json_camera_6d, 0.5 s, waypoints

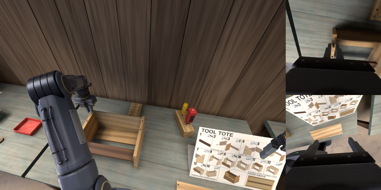R 457 216 437, 0 74 67, 92 26 -29, 100. L -334 100 851, 0 74 67, 99 11 -12, 13. Base. Head 23 42. Camera 850, 0 -74 -67
{"right": {"position": [0.457, 0.216, 0.437], "rotation": [0.389, -0.613, 0.687, 0.921, 0.262, -0.287], "gripper": 0.100}, "left": {"position": [-0.334, 0.100, 0.851], "rotation": [0.162, -0.661, 0.733, 0.987, 0.106, -0.122], "gripper": 0.013}, "base": [0.000, 0.000, 0.000], "head": [0.395, 0.734]}

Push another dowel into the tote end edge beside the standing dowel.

{"right": {"position": [0.457, 0.216, 0.437], "rotation": [0.389, -0.614, 0.687, 0.921, 0.264, -0.286], "gripper": 0.100}, "left": {"position": [-0.343, 0.093, 0.846], "rotation": [0.162, -0.660, 0.734, 0.987, 0.107, -0.122], "gripper": 0.013}, "base": [0.000, 0.000, 0.000], "head": [0.394, 0.735]}
